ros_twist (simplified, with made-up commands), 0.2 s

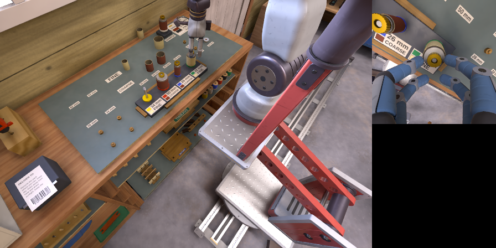R 627 -62 934, 0 0 -100, 59 -81 0, 33, tips 18 -24 146, 18 25 147, -18 17 145, -18 -17 145. Base. Camera 228 465 1444, 32 -38 -87, -75 -66 1

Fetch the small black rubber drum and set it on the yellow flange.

twist: {linear: {x: 0.000, y: 0.000, z: 0.000}, angular: {x: 0.00, y: 0.00, z: 0.00}}
gripper: {position: 0.031}
thumb: {thumb_x: 0.005, thumb_y: 0.007, thumb_z: 0.000}
index: {index_x: 0.000, index_y: -0.010, index_z: 0.000}
middle: {middle_x: 0.000, middle_y: 0.006, middle_z: 0.002}
ring: {ring_x: 0.000, ring_y: -0.006, ring_z: 0.002}
cmd_vel: {linear: {x: 0.000, y: 0.000}, angular: {z: 0.00}}
